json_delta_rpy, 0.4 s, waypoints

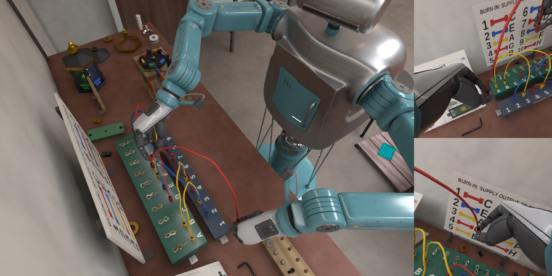R 696 23 297, 30 41 -86, 95 -7 30, 1, tips 14 35 124, 16 57 125, 7 45 63. L 585 276 227, 1 -44 -90, -100 -3 0, 1, tips 14 -35 124, 16 -59 125, 7 -44 65. Base. Camera 745 401 890, -28 -48 -83, -85 52 -2

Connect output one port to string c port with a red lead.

{"right": {"position": {"x": 30.4, "y": 39.3, "z": -78.9}, "rotation": {"roll": 8.8, "pitch": -0.1, "yaw": 2.9}, "grip": 0.00, "thumb": {"thumb_x": 1.9, "thumb_y": 11.7, "thumb_z": -3.8}, "index": {"index_x": 1.9, "index_y": -11.2, "index_z": -4.0}, "middle": {"middle_x": -0.1, "middle_y": 0.0, "middle_z": 0.4}}, "left": {"position": {"x": 14.9, "y": -13.8, "z": -36.8}, "rotation": {"roll": -7.6, "pitch": -0.5, "yaw": 0.7}, "grip": 0.00, "thumb": {"thumb_x": 1.0, "thumb_y": -5.5, "thumb_z": -1.3}, "index": {"index_x": 0.9, "index_y": 6.1, "index_z": -1.8}, "middle": {"middle_x": -0.1, "middle_y": 0.1, "middle_z": 0.0}}}
